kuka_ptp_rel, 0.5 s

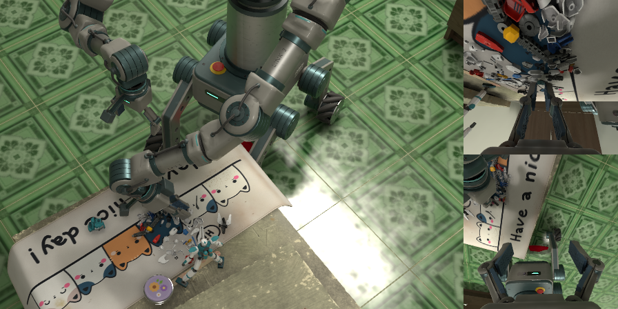R joints 61 22 -54 118 45 -115 68, 446 -71 188, 0 0 -100, 0 -100 0, 96. L joints 84 0 -96 44 68 -100 4, 520 110 33, -37 48 -80, -74 -67 -6, 14. Torso joints 57. Camera 1209 637 1554, -49 -28 -83, -54 84 3

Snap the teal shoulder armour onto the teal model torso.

L: PTP_REL {A1 1.07, A2 2.93, A3 0.99, A4 6.56, A5 0.49, A6 -2.55, A7 2.87}
L: GRIP(10.2)
